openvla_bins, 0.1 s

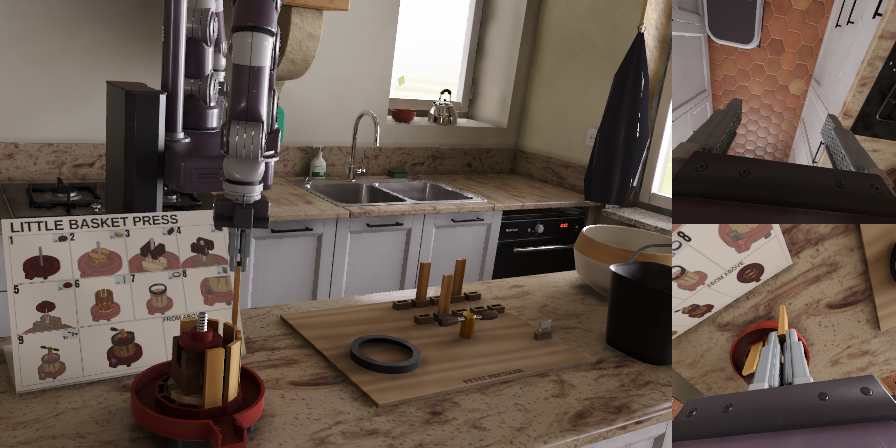R -176 71 1234, -9 96 26, 97 3 23, 8. L -381 -312 2081, -10 96 26, -50 -27 82, 94. Base. Camera 623, 10 -96 -26

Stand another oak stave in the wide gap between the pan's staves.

128 127 128 128 128 128 0 128 127 128 128 128 128 255 128 128 128
